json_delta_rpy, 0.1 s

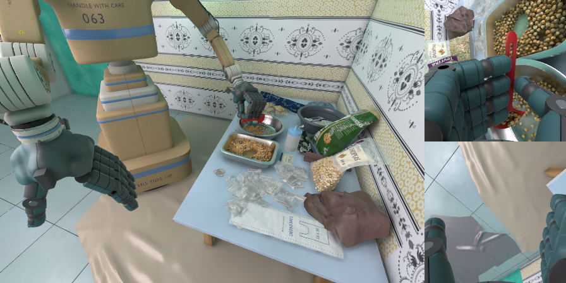R 696 -140 218, 1 0 -100, 0 100 0, 156, tips 0 -96 181, 43 93 184, 14 93 184, -14 93 184, -43 93 184. L 384 531 127, 83 3 -56, -51 -38 -77, 6, tips 0 43 181, 43 10 166, 14 10 166, -14 10 166, -43 10 166. Camera 1057 18 575, -74 32 -59, 40 92 -1

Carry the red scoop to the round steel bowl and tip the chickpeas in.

{"left": {"position": {"x": -3.4, "y": 1.5, "z": 3.2}, "rotation": {"roll": -1.0, "pitch": -3.5, "yaw": 1.4}, "grip": 0.02}}
